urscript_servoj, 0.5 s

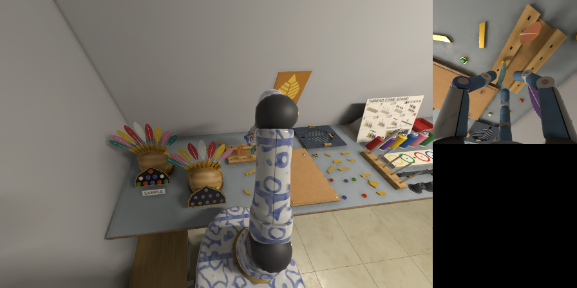R joints 4 36 -16 92 11 53 -24, 545 -138 987, 1 -1 -100, 100 0 1, 34, tips 0 -25 147, 21 13 147, -21 13 146. Torso joints 587. Base. Camera 19 142 1610, 67 -7 -74, -11 -99 0
servoj([0.0766, 0.6207, -0.2758, 1.6114, 0.1911, 0.9283, -0.4191])
rq_move(194)
set_thumb([0.000, -0.025, 0.147])
set_index([0.021, 0.013, 0.147])
set_middle([-0.021, 0.013, 0.146])
set_torso([0.587])
set_base([0.000, 0.000, 0.0000])

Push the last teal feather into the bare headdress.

servoj([0.0839, 0.6499, -0.2654, 1.6375, 0.2014, 0.8713, -0.4277])
set_base([0.000, 0.000, 0.0007])
